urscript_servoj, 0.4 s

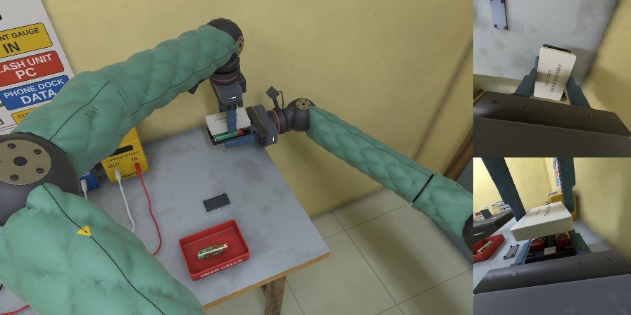R joints 68 -14 -62 44 138 -60 96, 831 488 66, -35 94 0, 94 35 -1, 58. L joints -48 130 39 89 116 -75 -46, 834 480 120, 0 0 -100, 94 34 0, 57. Torso joints 455. Camera 173 411 728, 66 5 -75, 4 -100 -4
servoj([1.1897, -0.2439, -1.0779, 0.7738, 2.4055, -1.0430, 1.6838]) # right
rq_move(121) # right
servoj([-0.8392, 2.2758, 0.6759, 1.5482, 2.0329, -1.3101, -0.8052]) # left
rq_move(122) # left
set_torso([0.455])

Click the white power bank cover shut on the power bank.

servoj([1.1897, -0.2442, -1.0772, 0.7726, 2.4060, -1.0437, 1.6832]) # right
rq_move(144) # right
servoj([-0.8484, 2.2752, 0.6737, 1.5508, 2.0284, -1.2991, -0.8038]) # left
rq_move(145) # left
